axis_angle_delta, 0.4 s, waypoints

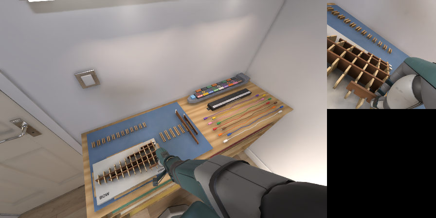R 114 424 893, -10 8 -99, 33 94 4, 0, tips 15 39 125, 16 53 126, 7 44 68. Base. Head 52 49. Camera -11 234 1562, 41 52 -75, 78 -62 0

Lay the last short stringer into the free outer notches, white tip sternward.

position: -0.2 0.0 -0.9; rotation: -0.25 -0.66 0.70 0.5; thumb: 0.2 0.9 -0.3; index: 0.1 -0.7 -0.2; middle: 0.0 0.0 -0.3
base: 0.0 0.0 0.0
head: -0.4 0.2
